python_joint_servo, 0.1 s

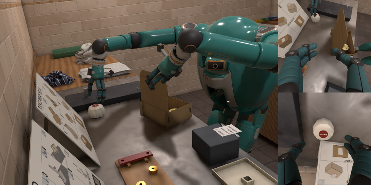R joints 96 53 -62 63 78 -83 -57, 685 -260 103, 27 -1 -96, 3 100 0, 105, tips 0 -61 146, 12 60 147, -12 61 147. L joints 95 57 -50 69 120 -83 35, 596 116 231, 0 -70 -71, -100 0 0, 39, tips 0 29 146, 12 -28 146, -12 -28 147. Torso joints 440. Base. Camera 1151 813 542, -52 -77 -36, -81 59 -10
right.servo_j([1.682, 0.927, -1.088, 1.104, 1.357, -1.448, -1.000])
right.gripper.move(0.105)
right.move_thumb(0.000, -0.061, 0.146)
right.move_index(0.012, 0.060, 0.147)
right.move_middle(-0.012, 0.061, 0.147)
left.servo_j([1.667, 0.996, -0.865, 1.204, 2.101, -1.443, 0.615])
left.gripper.move(0.039)
left.move_thumb(0.000, 0.029, 0.146)
left.move_index(0.012, -0.028, 0.146)
left.move_middle(-0.012, -0.028, 0.147)
torso.move(0.440)
base.move(0.000, 0.000, 0.000)

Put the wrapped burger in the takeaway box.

right.servo_j([1.645, 0.920, -1.090, 1.103, 1.341, -1.411, -1.002])
right.gripper.move(0.097)
right.move_thumb(0.000, -0.057, 0.146)
right.move_index(0.012, 0.057, 0.147)
right.move_middle(-0.012, 0.056, 0.147)
left.servo_j([1.667, 0.997, -0.865, 1.205, 2.101, -1.444, 0.616])
left.gripper.move(0.040)
left.move_index(0.012, -0.028, 0.147)
